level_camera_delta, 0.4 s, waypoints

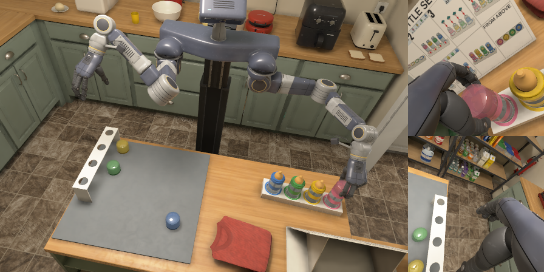R -368 708 874, 0 100 0, -58 0 -82, 96, tips 15 -12 123, 21 106 124, 4 106 125, -13 107 122, -28 104 102. L 629 965 647, 0 100 0, 18 0 98, 55, tips 14 -11 124, 24 -81 125, 6 -81 125, -10 -43 56, -22 -41 51. Base. Camera 1113, 5 73 68, 100 -7 0

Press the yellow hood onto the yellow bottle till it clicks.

R500500501500500500500 L499499502500501500510t501504500i500496500m500493500r500502505l500502505 B500500501
